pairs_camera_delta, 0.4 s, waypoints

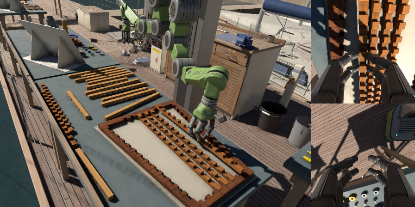R -246 -513 1840, -7 85 52, 28 52 -81, 23, tips 18 -19 146, 18 19 146, -18 19 146, -18 -19 146. L 177 132 914, -17 88 44, -80 14 -59, 11, tips 18 13 146, 18 -14 146, -18 -14 146, -18 14 146. Base. Camera 633, 7 -85 -52

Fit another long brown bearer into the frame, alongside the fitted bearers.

R: position x=-1 y=+0 z=+0 rotation rx=-0.1 ry=+0.1 rz=-0.1 grip=-1 thumb thumb_x=+0 thumb_y=+0 thumb_z=+1 index index_x=+0 index_y=+0 index_z=+0 middle middle_x=+0 middle_y=+0 middle_z=+0 ring ring_x=+0 ring_y=+1 ring_z=+0 | L: position x=-1 y=+8 z=+5 grip=-11 thumb thumb_x=+0 thumb_y=-27 thumb_z=-15 index index_x=+0 index_y=+37 index_z=-23 middle middle_x=+0 middle_y=+37 middle_z=-24 ring ring_x=+0 ring_y=-37 ring_z=-23 | base forward=+0 left=+0 turn_left=+0.0
